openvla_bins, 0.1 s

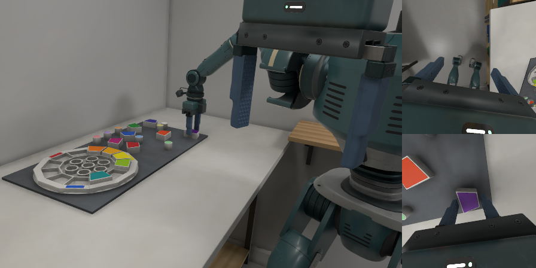R -32 -17 1267, -7 95 31, 47 -25 85, 51. L 83 -3 297, -7 94 32, -67 -28 68, 110. Base. Camera 1215, 7 -94 -32

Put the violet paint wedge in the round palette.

128 128 128 128 128 128 26 128 128 128 128 128 128 255 128 128 128
